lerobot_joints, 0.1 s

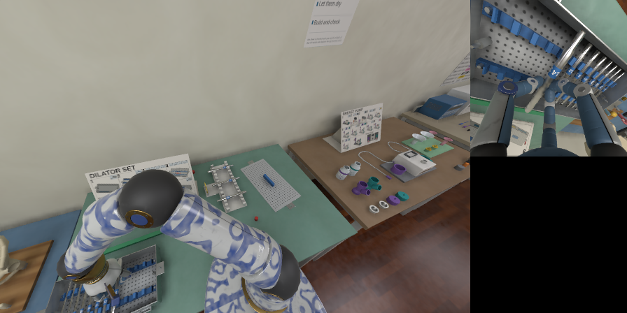R joints -53 41 21 99 -18 34 -10, 239 488 71, 0 16 -99, -2 99 16, 7, tips 0 -18 147, 6 6 143, -6 6 143. Torso joints 580. Base. Camera 17 123 768, 67 -25 -70, -34 -94 0
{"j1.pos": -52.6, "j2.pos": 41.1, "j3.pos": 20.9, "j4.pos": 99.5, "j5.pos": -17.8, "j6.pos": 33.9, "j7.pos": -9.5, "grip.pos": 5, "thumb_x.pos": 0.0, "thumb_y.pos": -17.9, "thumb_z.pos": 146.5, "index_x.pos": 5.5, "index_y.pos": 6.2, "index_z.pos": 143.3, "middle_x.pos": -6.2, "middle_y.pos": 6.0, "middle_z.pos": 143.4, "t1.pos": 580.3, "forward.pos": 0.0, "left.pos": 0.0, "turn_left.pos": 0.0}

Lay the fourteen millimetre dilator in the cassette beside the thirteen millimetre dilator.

{"j1.pos": -52.9, "j2.pos": 41.3, "j3.pos": 20.5, "j4.pos": 99.7, "j5.pos": -18.1, "j6.pos": 33.5, "j7.pos": -9.4, "grip.pos": 0, "thumb_x.pos": 0.0, "thumb_y.pos": -2.6, "thumb_z.pos": 139.1, "index_x.pos": -5.1, "index_y.pos": -3.2, "index_z.pos": 134.5, "middle_x.pos": 5.1, "middle_y.pos": -3.3, "middle_z.pos": 134.8, "t1.pos": 580.3, "forward.pos": 0.0, "left.pos": 0.0, "turn_left.pos": 0.0}
